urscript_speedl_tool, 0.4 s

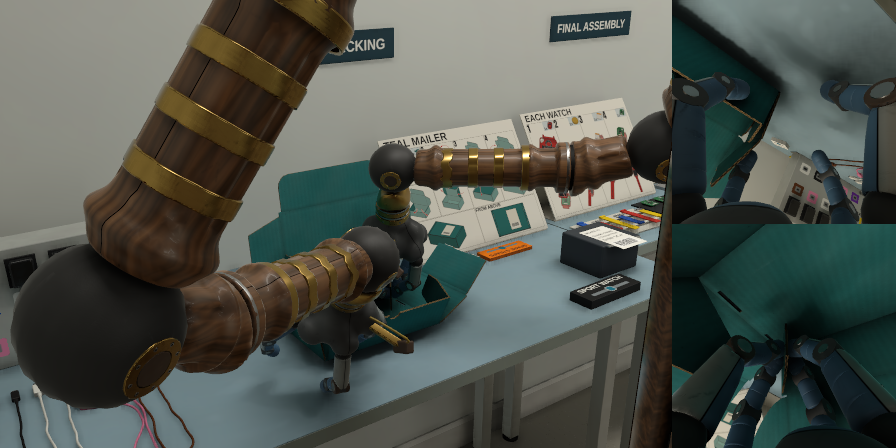R 88 544 1138, 1 94 33, -70 -23 68, 1, tips 0 -9 177, 11 3 178, 1 12 178, -10 0 176. L -50 521 904, -27 75 61, 23 66 -72, 118, tips 0 70 179, 69 2 179, 0 -68 178, -70 0 179. Base. Camera 590, -1 34 94, 100 4 0

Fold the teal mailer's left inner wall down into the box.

speedl(in_tool([-0.001, -0.001, -0.001, 0.00, 0.00, 0.00]), a=5) # right
rq_move(255) # right
set_thumb([0.000, 0.000, 0.000]) # right
set_index([0.000, 0.000, 0.000]) # right
set_middle([0.000, 0.000, 0.000]) # right
set_ring([0.000, 0.000, 0.000]) # right
speedl(in_tool([0.029, -0.011, 0.007, 0.04, 0.09, 0.01]), a=5) # left
rq_move(97) # left
set_thumb([0.000, 0.000, 0.000]) # left
set_index([-0.001, -0.004, 0.001]) # left
set_middle([-0.002, -0.003, 0.000]) # left
set_ring([0.000, 0.000, 0.000]) # left
set_base([0.000, 0.000, 0.000])
